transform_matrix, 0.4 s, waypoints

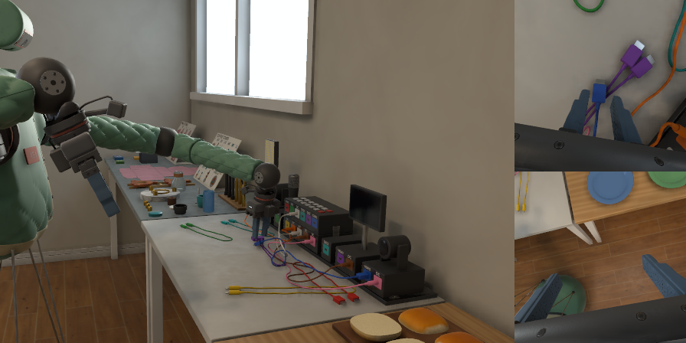R 394 -525 352, 41 8 -91, 20 -98 0, 110. L 799 250 47, -7 14 -99, 87 50 1, 30. Base. Camera 499 -1392 549, 17 97 -17, 99 -17 2
right matrix: 0.888 0.199 0.414 0.394 0.181 -0.980 0.083 -0.525 0.422 0.001 -0.907 0.352; gripper: 0.110
left matrix: -0.492 0.867 -0.073 0.799 0.856 0.498 0.141 0.250 0.158 0.007 -0.987 0.047; gripper: 0.030
base: 0.000 0.000 0.000

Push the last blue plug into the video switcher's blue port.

right matrix: 0.889 0.199 0.413 0.394 0.181 -0.980 0.082 -0.525 0.421 0.002 -0.907 0.352
left matrix: -0.544 0.839 -0.013 0.798 0.839 0.544 0.026 0.250 0.029 0.003 -1.000 0.034
